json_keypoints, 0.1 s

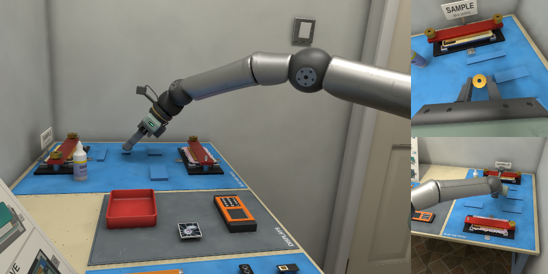R 743 -489 46, 66 -13 -74, -18 -98 1, 29. Base. Camera 729 413 299, -23 -94 -24, -97 22 6
{"arm": {"points": [663.2, -474.0, 134.6, 747.0, -465.2, 45.8, 738.2, -513.0, 46.1]}, "base": [0.0, 0.0, 0.000]}

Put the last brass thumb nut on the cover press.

{"arm": {"points": [632.4, -453.3, 149.3, 715.3, -447.5, 60.0, 706.6, -491.1, 60.0]}, "base": [0.1, 0.0, 0.000]}
